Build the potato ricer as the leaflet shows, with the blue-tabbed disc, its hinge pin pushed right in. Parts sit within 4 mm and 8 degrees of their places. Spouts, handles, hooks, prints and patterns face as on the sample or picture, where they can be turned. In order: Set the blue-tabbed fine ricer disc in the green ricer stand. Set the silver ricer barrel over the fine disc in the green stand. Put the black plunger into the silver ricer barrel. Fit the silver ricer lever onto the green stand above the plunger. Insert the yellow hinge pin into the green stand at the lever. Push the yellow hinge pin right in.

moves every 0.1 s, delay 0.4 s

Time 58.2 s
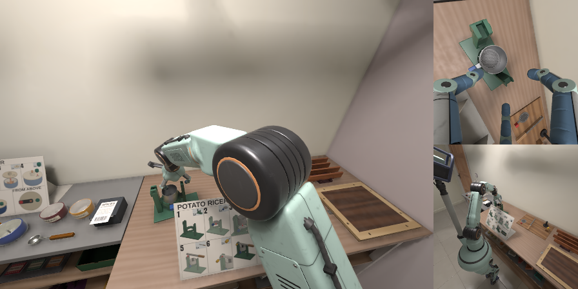C532 R450623372483590541561477576087t500449647i544525646m455526647e515533288

B500464500
B500463500
B500462500
B500462499
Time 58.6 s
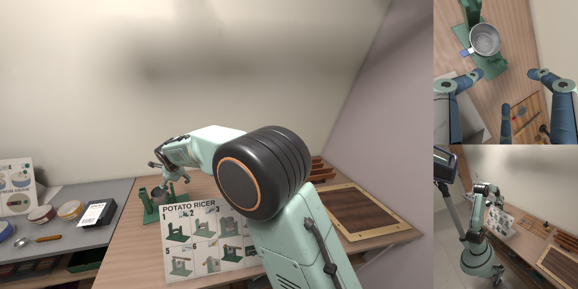C532 R450623372483590541561477576087t500449647i544525646m455526647e514533288

B500462499
B500463500
B500464500
B500465500
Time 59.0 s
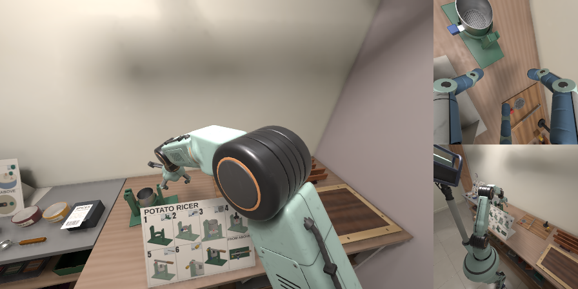C532 R450623372483590541561477576087t500449647i544525646m455526647e514533288

B500467500
B500470500
B500473500
B500475500
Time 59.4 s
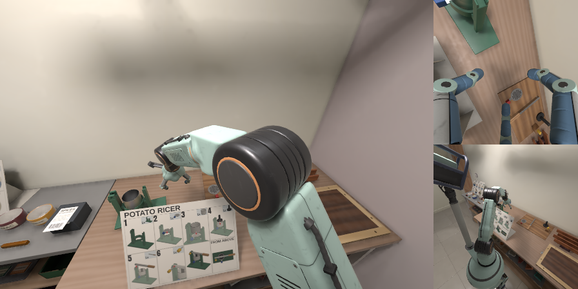C532 R449623372483590541561477576087t500449647i544525646m455526647e514533288

B500479499
B500482499
B500485500
B500489500
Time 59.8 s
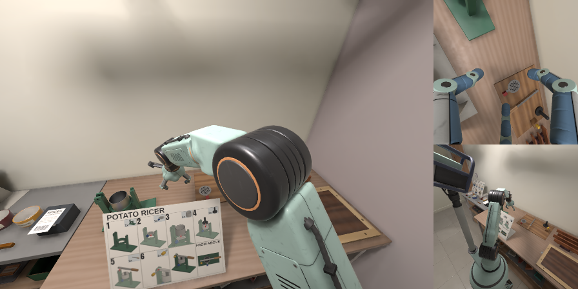C532 R450623372483590541561477576087t500449647i544525646m455526647e514533288

B500494500
hold
hold
hold
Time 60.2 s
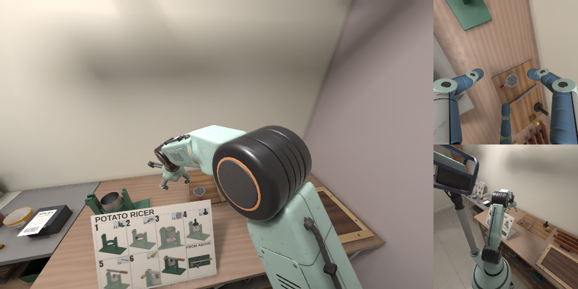C532 R449623372483590541561477576087t500449647i544525646m455526647e515533288

hold
hold
R511500509501501501500t500512500i489494500m510494500
R522499519502502502500
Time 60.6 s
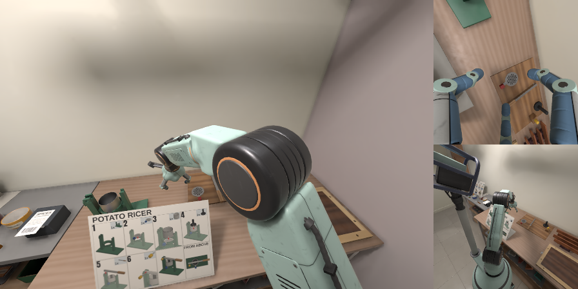C532 R450623372483590541561477576087t500449647i544525646m455526647e515533288

R532499526504503503500t500512500i490494500m510494500
R538500530506504504500t500512500i490494500m511494500
R541501532507505504500t500512500i490494500m511494500
R540502532508504503500t500511500i491494500m510494500
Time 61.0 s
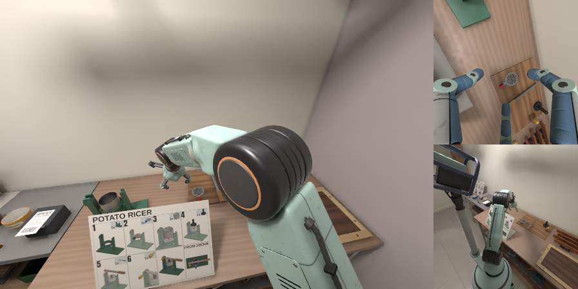C532 R451623374483589541561477575082t500451647i542524646m457525647e515533289

R539502533508504503500t500504499i495497499m505497498
R540503533508505503500t500503500i497498500m504497500
R540504533506504502500t500505498i495497498m506496498
R540505533505504501500t500501501i499500501m501499501
